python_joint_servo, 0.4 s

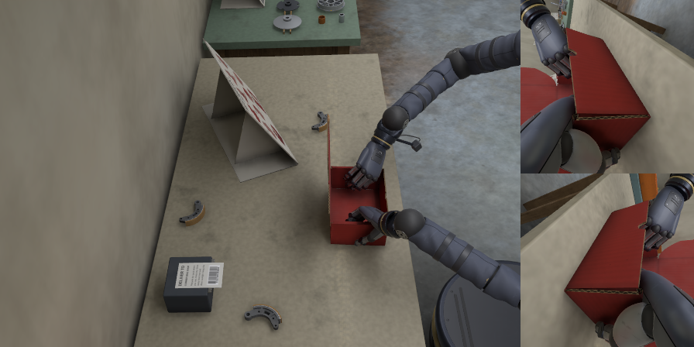R joints 39 40 -63 99 49 -38 -45, 561 -103 23, 58 -5 -81, 9 100 -1, 6, tips 14 34 124, 21 54 125, 5 56 125, -12 59 121, -27 56 109. L joints 21 26 -33 99 47 -54 -67, 562 100 24, 58 4 -81, -7 100 0, 6, tips 16 -34 124, 21 -54 124, 4 -55 125, -13 -58 121, -28 -58 109. Torso joints 698. Base. Camera 666 1131 1251, 10 -72 -69, -100 -7 -7
right.servo_j([0.684, 0.707, -1.091, 1.734, 0.847, -0.657, -0.781])
right.gripper.move(0.006)
right.move_thumb(0.014, 0.034, 0.124)
right.move_index(0.021, 0.054, 0.125)
right.move_middle(0.005, 0.056, 0.125)
right.move_ring(-0.012, 0.059, 0.121)
right.move_little(-0.027, 0.056, 0.109)
left.servo_j([0.373, 0.461, -0.583, 1.724, 0.820, -0.940, -1.170])
left.gripper.move(0.006)
left.move_thumb(0.016, -0.034, 0.124)
left.move_index(0.021, -0.054, 0.124)
left.move_middle(0.004, -0.055, 0.125)
left.move_ring(-0.013, -0.058, 0.121)
left.move_little(-0.028, -0.058, 0.109)
torso.move(0.698)
base.move(0.000, 0.000, 0.000)

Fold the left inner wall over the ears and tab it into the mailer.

right.servo_j([0.683, 0.706, -1.090, 1.735, 0.844, -0.659, -0.778])
right.gripper.move(0.000)
right.move_thumb(0.017, 0.047, 0.120)
right.move_index(0.021, 0.052, 0.124)
right.move_middle(0.005, 0.055, 0.124)
right.move_ring(-0.012, 0.058, 0.121)
right.move_little(-0.027, 0.055, 0.109)
left.servo_j([0.372, 0.463, -0.581, 1.720, 0.834, -0.929, -1.184])
left.gripper.move(0.000)
left.move_thumb(0.015, -0.044, 0.121)
left.move_index(0.021, -0.050, 0.123)
left.move_middle(0.004, -0.054, 0.124)
left.move_ring(-0.013, -0.059, 0.121)
left.move_little(-0.027, -0.057, 0.109)
